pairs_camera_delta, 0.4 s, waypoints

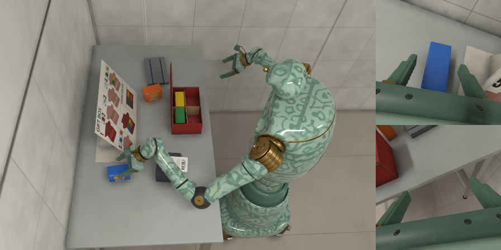R 196 -309 1916, -78 24 58, 16 -81 56, 108. L -302 189 1560, -76 47 45, -19 -82 55, 76. Base. Camera 2352, 5 -56 -83

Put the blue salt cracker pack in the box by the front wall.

R: position x=-1 y=+0 z=+0 rotation rx=+0.0 ry=-0.2 rz=-0.2 | L: position x=-10 y=+10 z=+12 rotation rx=-0.2 ry=-0.5 rz=-0.6 | base forward=+0 left=+0 turn_left=+0.0
